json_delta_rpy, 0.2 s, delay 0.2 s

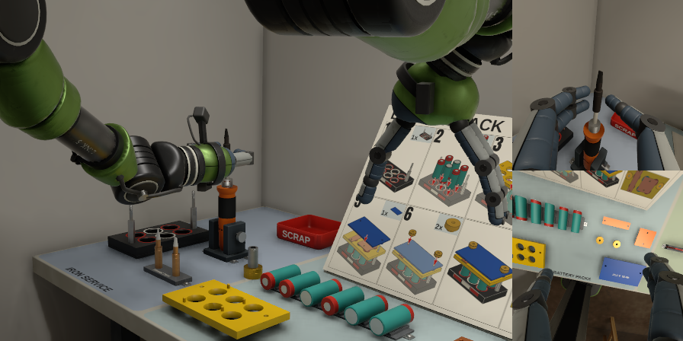R 518 22 1002, 4 2 -100, 44 -90 0, 126, tips 0 -75 146, 12 74 147, -12 74 147. L 541 488 981, 74 67 -5, 67 -74 1, 21, tips 0 20 145, 12 -19 146, -12 -19 147. Base. Camera -47 -471 1178, 55 81 -20, 83 -56 1

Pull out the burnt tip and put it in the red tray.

{"left": {"position": {"x": -0.3, "y": 0.1, "z": -1.0}, "rotation": {"roll": 0.5, "pitch": -0.2, "yaw": -0.5}}}
